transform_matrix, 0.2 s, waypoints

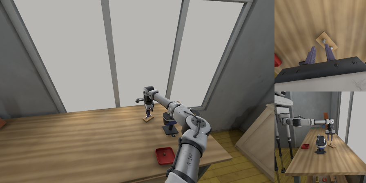R 851 69 83, 1 -1 -100, 93 38 0, 31. Base. Camera 258 20 628, 85 20 -49, 23 -97 0
matrix: -0.379 0.925 0.008 0.851 0.925 0.379 -0.011 0.069 -0.013 0.003 -1.000 0.083; gripper: 0.031
base: 0.000 0.000 0.000

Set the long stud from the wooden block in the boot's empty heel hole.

matrix: -0.378 0.926 0.008 0.852 0.926 0.378 -0.011 0.070 -0.013 0.003 -1.000 0.080
